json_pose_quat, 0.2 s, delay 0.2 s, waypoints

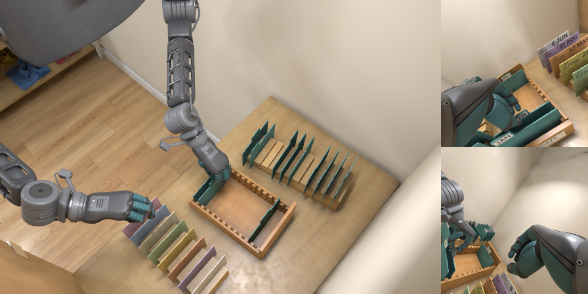R 332 -177 300, 36 35 -86, 61 61 50, 10, tips 15 34 124, 24 59 125, 6 59 126, -10 40 66. L 318 50 124, 6 -3 -100, -99 -10 -6, 8, tips 14 -35 124, 24 -58 125, 6 -58 125, -10 -42 59. Base. Camera 693 -222 1063, -40 33 -86, 71 70 -7
{"right": {"position": [0.332, -0.177, 0.300], "rotation": [0.101, 0.371, 0.892, 0.239], "gripper": 0.010, "thumb": [0.015, 0.034, 0.124], "index": [0.024, 0.059, 0.125], "middle": [0.006, 0.059, 0.126], "ring": [-0.010, 0.040, 0.066]}, "left": {"position": [0.318, 0.050, 0.124], "rotation": [0.011, -0.739, 0.672, -0.032], "gripper": 0.008, "thumb": [0.014, -0.035, 0.124], "index": [0.024, -0.058, 0.125], "middle": [0.006, -0.058, 0.125], "ring": [-0.010, -0.042, 0.059]}, "base": [0.000, 0.000, 0.000]}

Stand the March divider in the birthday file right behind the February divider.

{"right": {"rotation": [0.097, 0.369, 0.893, 0.240], "gripper": 0.009, "thumb": [0.015, 0.035, 0.124], "ring": [-0.010, 0.040, 0.067]}, "left": {"position": [0.330, 0.059, 0.146], "rotation": [0.012, -0.739, 0.672, -0.034], "thumb": [0.014, -0.036, 0.124], "ring": [-0.010, -0.041, 0.065]}}
